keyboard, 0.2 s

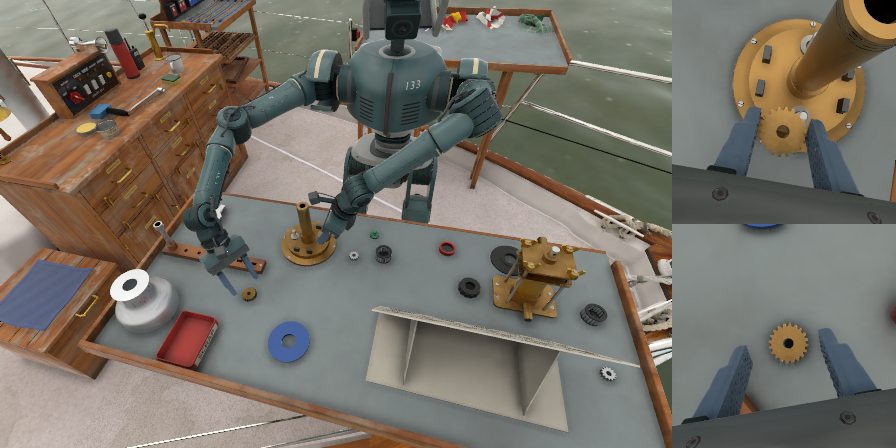R -289 779 495, 35 87 -35, -70 0 -71, 59. L -75 744 629, -47 87 13, 26 0 96, 40. Base. Camera 1724, -4 75 66, 100 5 0

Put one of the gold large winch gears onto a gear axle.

L> a7 f7 w15 x9
